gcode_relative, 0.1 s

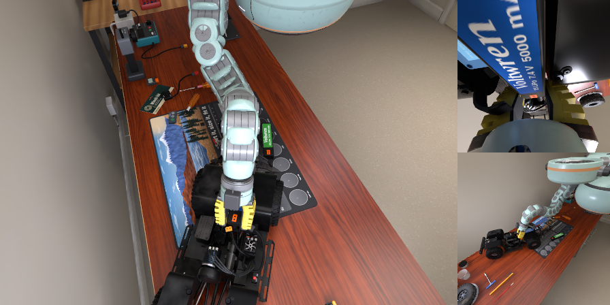R 351 501 125, 22 37 -90, -86 51 0, 31. Camera 423 814 792, -14 -60 -79, -95 30 -6

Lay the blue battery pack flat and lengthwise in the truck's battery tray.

G91 G1 X0.1 Y0.1 Z-0.6 A0.7 B-0.4 C0.0 S46.4
